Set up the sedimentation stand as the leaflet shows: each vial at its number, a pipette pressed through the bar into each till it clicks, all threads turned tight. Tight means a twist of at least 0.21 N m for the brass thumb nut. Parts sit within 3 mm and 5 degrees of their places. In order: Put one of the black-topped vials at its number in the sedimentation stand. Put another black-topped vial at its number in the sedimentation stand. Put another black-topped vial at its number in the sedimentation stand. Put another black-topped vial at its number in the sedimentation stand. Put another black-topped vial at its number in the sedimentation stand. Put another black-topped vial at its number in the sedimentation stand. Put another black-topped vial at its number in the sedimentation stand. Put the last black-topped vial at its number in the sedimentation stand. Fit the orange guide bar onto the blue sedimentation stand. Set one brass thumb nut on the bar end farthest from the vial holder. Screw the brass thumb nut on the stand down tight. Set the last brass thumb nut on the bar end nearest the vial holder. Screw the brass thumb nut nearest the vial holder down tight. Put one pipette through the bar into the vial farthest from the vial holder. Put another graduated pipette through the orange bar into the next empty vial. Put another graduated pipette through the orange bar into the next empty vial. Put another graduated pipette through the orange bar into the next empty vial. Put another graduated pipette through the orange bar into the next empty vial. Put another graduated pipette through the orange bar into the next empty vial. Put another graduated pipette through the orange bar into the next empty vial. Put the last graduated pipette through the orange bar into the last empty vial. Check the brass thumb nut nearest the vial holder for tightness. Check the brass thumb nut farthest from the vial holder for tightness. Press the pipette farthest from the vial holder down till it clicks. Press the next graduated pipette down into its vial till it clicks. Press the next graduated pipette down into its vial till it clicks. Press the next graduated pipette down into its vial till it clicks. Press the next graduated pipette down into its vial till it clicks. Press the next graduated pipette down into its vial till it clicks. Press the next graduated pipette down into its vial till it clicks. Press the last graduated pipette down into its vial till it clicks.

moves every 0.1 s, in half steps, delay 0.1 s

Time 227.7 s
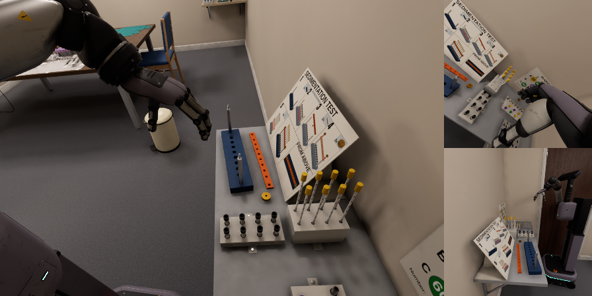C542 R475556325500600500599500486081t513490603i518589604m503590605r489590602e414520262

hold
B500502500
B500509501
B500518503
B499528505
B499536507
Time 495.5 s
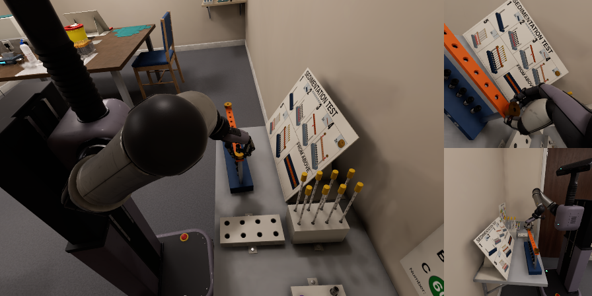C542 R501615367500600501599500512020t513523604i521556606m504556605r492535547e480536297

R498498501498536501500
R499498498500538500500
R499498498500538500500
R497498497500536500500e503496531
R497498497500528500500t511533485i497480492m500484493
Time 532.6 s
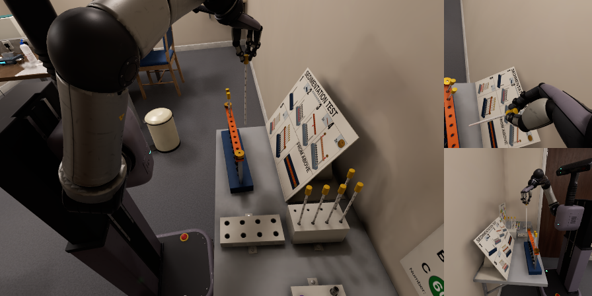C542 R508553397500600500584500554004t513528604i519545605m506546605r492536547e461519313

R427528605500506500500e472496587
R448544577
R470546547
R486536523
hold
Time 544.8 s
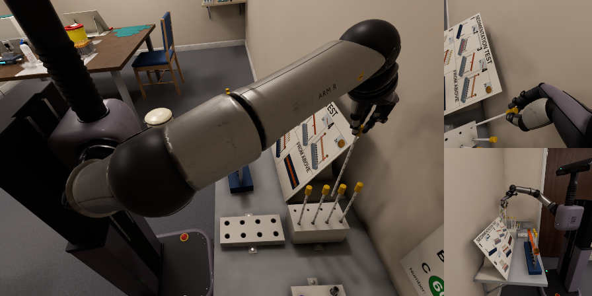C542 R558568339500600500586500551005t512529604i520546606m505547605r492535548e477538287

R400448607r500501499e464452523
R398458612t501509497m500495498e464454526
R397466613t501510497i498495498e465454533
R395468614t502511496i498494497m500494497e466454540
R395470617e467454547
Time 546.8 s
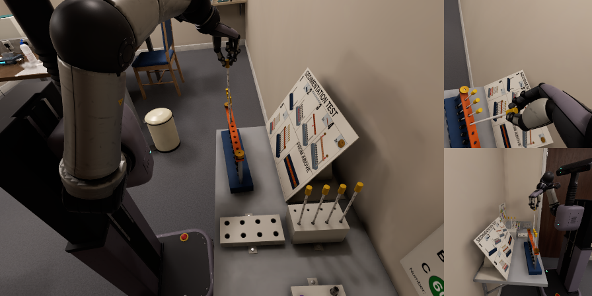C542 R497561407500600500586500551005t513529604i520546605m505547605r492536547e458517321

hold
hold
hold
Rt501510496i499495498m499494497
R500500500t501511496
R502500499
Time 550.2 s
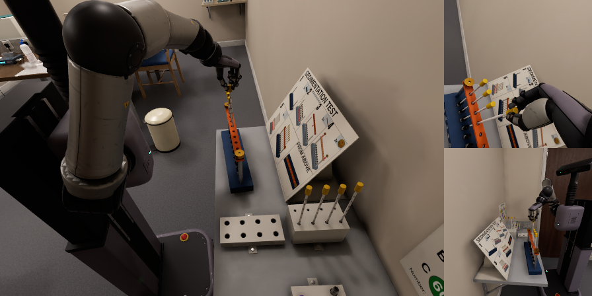C542 R497584407503600501586496551004t513530604i520546605m505547605r492536547e461519324

R499566498
R497540500
hold
hold
hold
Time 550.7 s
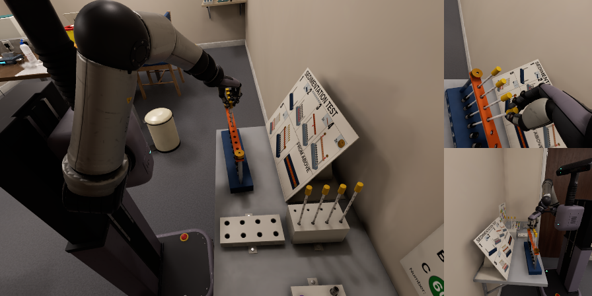C542 R497595407503600502586496551004t512530604i520546605m505547605r492536547e460519327

hold
Rt501508497m500495497
R500500500t500503499i500499499m500498499
Rt500499500i500501500m500501500
Rt500498500i500503500m500502500
Rt500497500i500504500m500504500
Rt500496500i500505500m500505500
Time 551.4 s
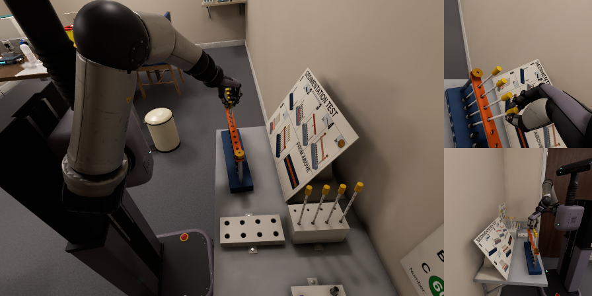C542 R497595407503600502586496551009t512527604i520548605m505549605r492536547e460519327

Rt500494500i500509500m500508500r500499504
Rt500496500r500498505
Rr500498507
R500494500
R500478500r500500503
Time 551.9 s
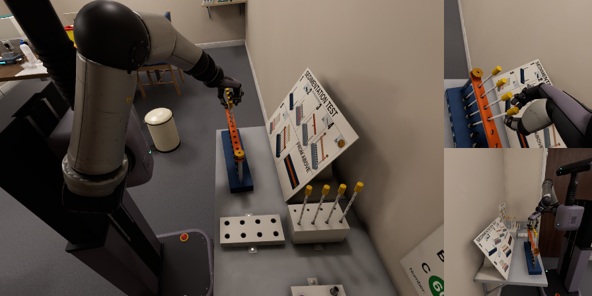C542 R497595407503600501586496551022t512522604i520557605m505557605r492534553e460519327

R503460495r500500502
R515442471
R527434442
R542442408e512502395
R554460382e513510378
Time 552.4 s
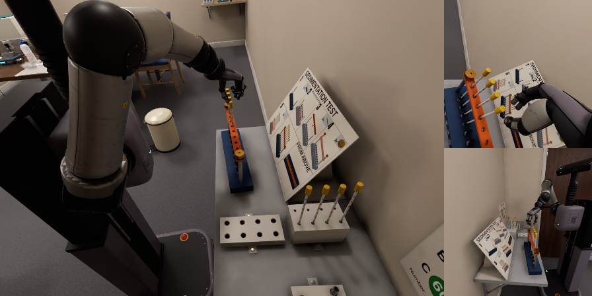C542 R499587402503600502586496551022t512522604i520557605m505557605r492534555e460518322

R559480367e514520372
R563496361e508528372
R561504360e505538374
R561510360498498501500
R563512359498492501500
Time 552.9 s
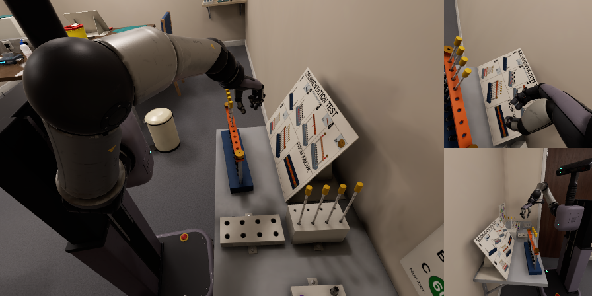C542 R511583377503600502586496552022t512522604i520557605m505557605r492534555e463522298

R563514359498484501500
R564514360497474503500
R563512361497466503500e504600385
R563514361497462503500e505606398
R564516360497460503500
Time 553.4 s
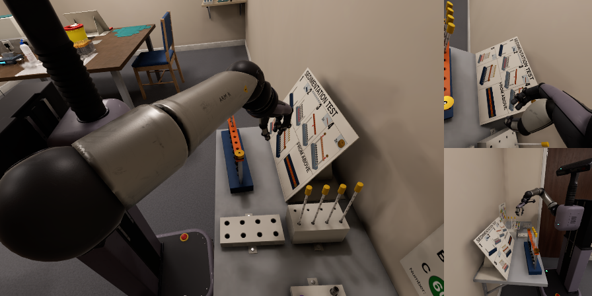C542 R524586348501600501576498564022t512522604i520557605m505557605r492534555e463539271

R564526363497464503500
R562536370496470501500
R550552393497480500500
R539564419
R525564452
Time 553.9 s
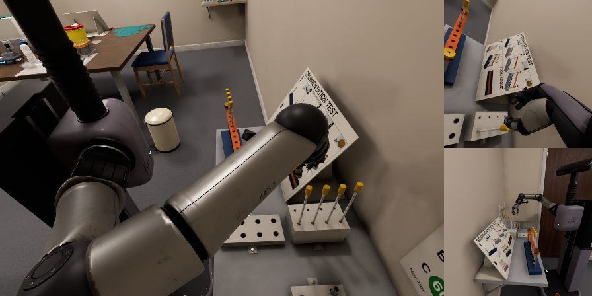C542 R535592326500600501564500577022t512522604i520557605m505557605r492534555e463552262

R512556477
R505538493
hold
hold
hold
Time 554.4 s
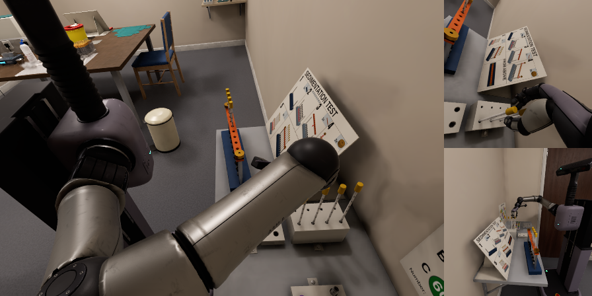C542 R537601321500600500563500578022t512522604i520557605m505557605r492534555e463556260

hold
hold
hold
hold
R497498503
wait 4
R498500504t500503500i499497500m500497500
Rt500504500i500496500m500496500
Ri500496500
Rt500503500i500496500m501496500
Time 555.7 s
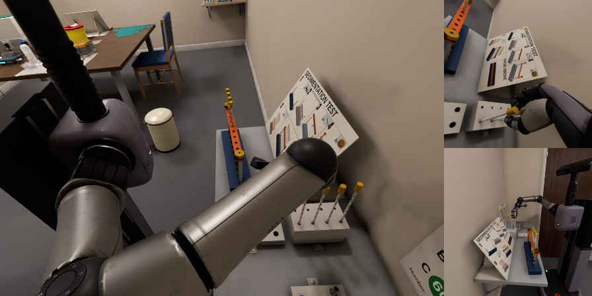C542 R537601322500600500563500578017t512525604i520554605m505554605r492534555e463556260

Rt500503500i500496500m501496500
Ri500496500m500496500
Rt500503500i500496500m500496500
Rt500503500i500496500m500496500
Rt500503500i500495500m500495500
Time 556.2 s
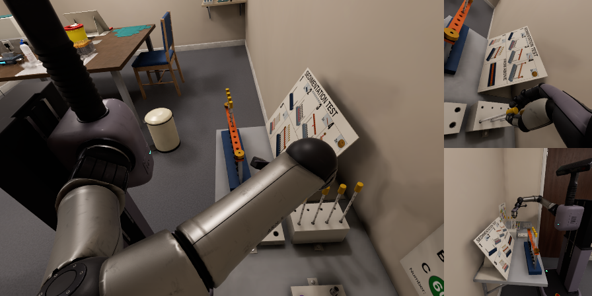C542 R537601322500600500563500578008t513528604i520549605m505549605r492534555e463556260

Rt500498500i500495500m500501500
Ri500495500
Rt501506499i499499499m500497499
Rt501512497i499498498m499494498r500500498
Rt501509498i499500499m500496499
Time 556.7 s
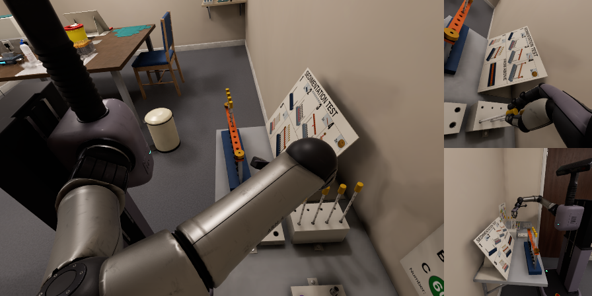C542 R537601322500600500563500578005t513528604i520545605m505548605r492534555e463556260

R500496503i499498499m500496498r500500497
R500478503t501508498i499497499
R500456503m499495498r500500498
R498432501m499495498r500500498
R498416501r500500498
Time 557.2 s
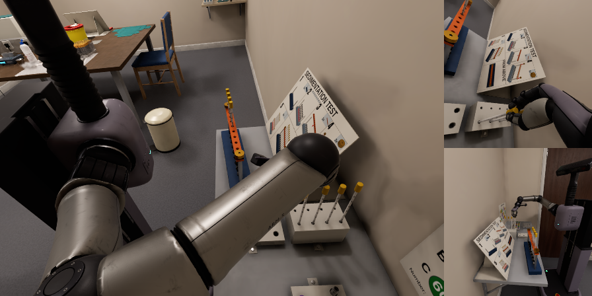C542 R537598322500600500563500578005t513529604i520546605m505548605r492534552e463556260

R498408501r500500498e499478511
R498406501
R497404505t500508497r500500498
R493404514498502501500
R480404541500506500500
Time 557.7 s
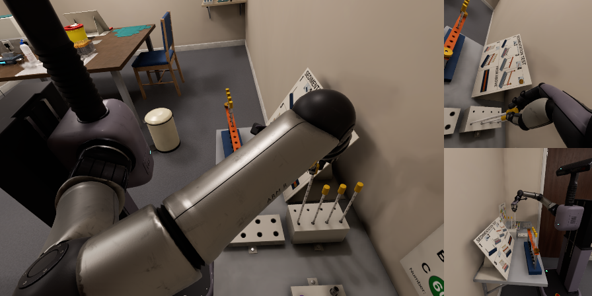C542 R537579322500600500563500577004t513530604i520546605m505548605r492534549e463550263

R466406571500508500500r500501499
R451418600500512500500
R440432618500514500500e495438546
R434446628500518500500e492436552
R432456633500520500500t499508498r500501499e491434560
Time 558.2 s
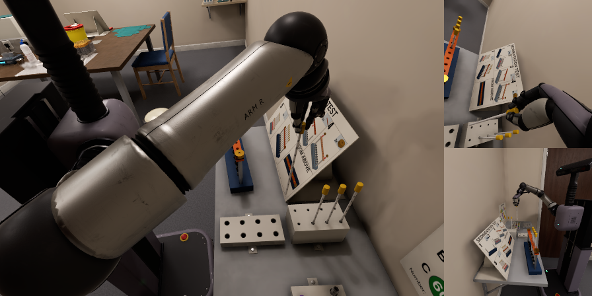C542 R530565336500600500568500573004t513530604i520546605m505548605r492535548e463541269

R431462634500520500500t499509497i499496498m500494497e488430569
R432466635500520500500t499510497i499495498e489432579
R430468637500520500500t500512496m500493497r499501500e497442582
R430468637500520500500e496446590
R430468637500520500500e496450596
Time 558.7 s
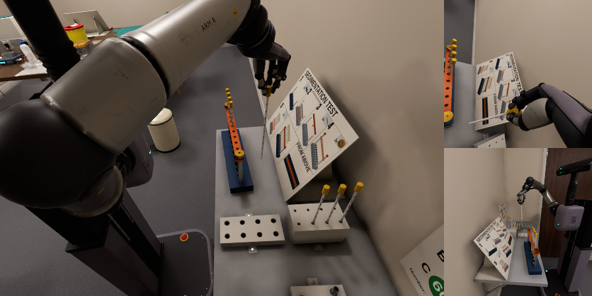C542 R516557364500600499578500563004t512530604i520545605m505548605r491536547e461526285

R430470637500520500500e498456602
R430474637502518499500e496462606
R430484637502516499500e492466610
R435506627502512499500
R442528611501508502500
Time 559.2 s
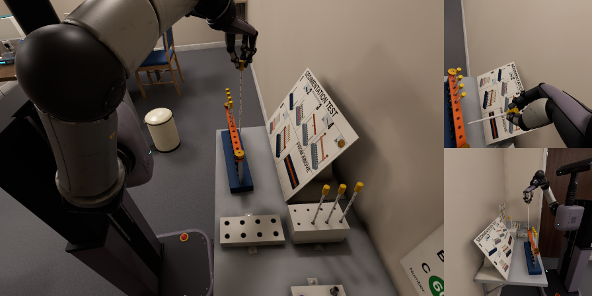C542 R503553389500600499585500553004t512530604i520545605m505548605r491536547e460519305

R457544579
R474548546
R487536522
hold
hold
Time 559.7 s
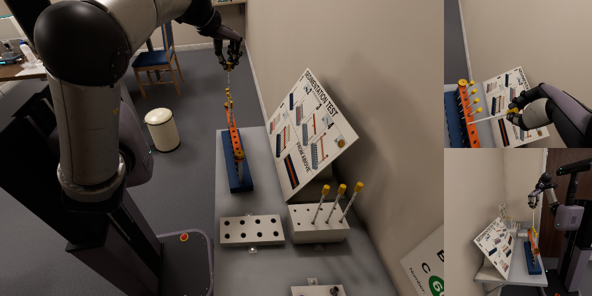C542 R498560399500600500586500552004t512530604i520545605m505548605r491536547e458517314

Rm499492496
hold
R500500500
hold
hold
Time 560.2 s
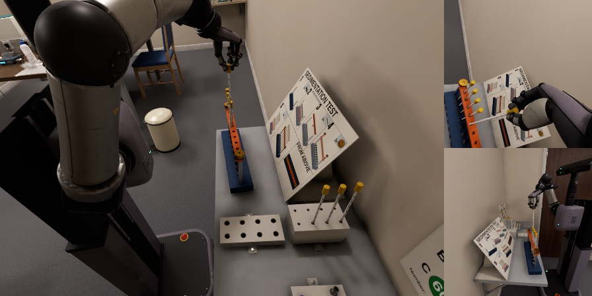C542 R498561399500600500586500552004t512530604i520545605m505547605r491536547e458517314

R500500500
R502500499
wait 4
R498502501499500496500
R497502503498500491500e498500501
R495504504
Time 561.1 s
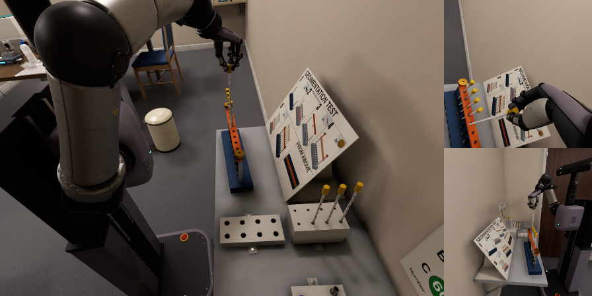C542 R498561399500600500586500552004t512530604i520545605m505547605r491536547e458517314

R495506504499500493500e510506499
R498508501e511506498
R500508500e511506498
R500508500
R498510501
